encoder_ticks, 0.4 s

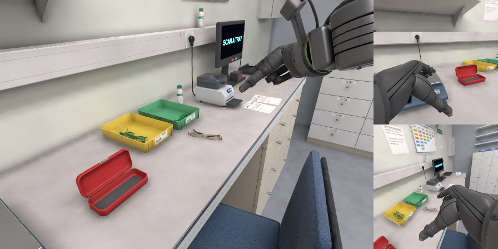R joints 30 132 2 142 75 -73 150, 396 -361 319, 77 4 -63, 15 -98 12, 61, tips 13 -11 103, 13 89 104, 5 37 65, -8 34 59, -18 32 53. L joints 33 39 -32 134 28 -62 73, 499 61 130, 33 -68 -66, -92 -8 -38, 81, tips 13 10 103, 18 -89 104, 3 -89 105, -11 -90 102, -24 -88 86. Torso joints 697. Camera 255 58 434, 52 -73 -45, -82 -57 -2
2387,3548,2068,3668,2898,1212,3751,61,13,-11,103,13,89,104,5,37,65,-8,34,59,-18,32,53,2418,2488,1688,3575,2369,1343,2877,81,13,10,103,18,-89,104,3,-89,105,-11,-90,102,-24,-88,86,697

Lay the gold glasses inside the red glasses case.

2422,3519,2007,3637,2869,1224,3730,61,13,-10,103,13,89,104,5,37,63,-8,34,55,-18,33,50,2418,2488,1688,3575,2368,1343,2877,81,13,10,103,18,-89,104,3,-89,105,-11,-90,102,-24,-88,86,697
